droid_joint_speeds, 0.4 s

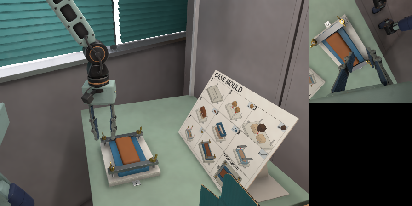R joints -7 24 -2 128 2 28 -69, 404 41 114, 1 1 -100, -96 28 -1, 42. Torso joints 393. Base. Camera 341 -709 568, 28 86 -42, 95 -31 -1

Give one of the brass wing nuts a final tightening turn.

[0.48, 0.05, -0.09, -0.01, 0.07, -0.03, -0.66, 0.69, 0.001, 0.000, 0.000, 0.000]
